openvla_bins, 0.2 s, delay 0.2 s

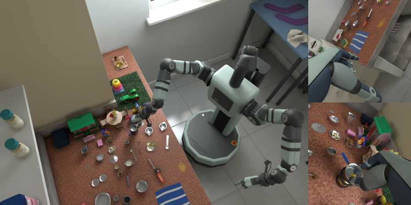R -115 158 1589, 0 66 75, -99 -8 7, 2, tips 13 29 104, 13 49 105, 6 37 61, -8 34 54. L 494 438 1314, 1 50 86, 99 -9 4, 61, tips 12 10 103, 13 -89 104, 5 -37 62, -8 -34 55. Base. Camera 1557, -1 -50 -87

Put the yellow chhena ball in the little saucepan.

126 127 129 127 128 128 3 128 128 128 128 128 128 128 128 128 128 128 128 128 128 128 128 128 128 192 128 128 128 128 128 128 128 128 128 128 128 128 128 128 128
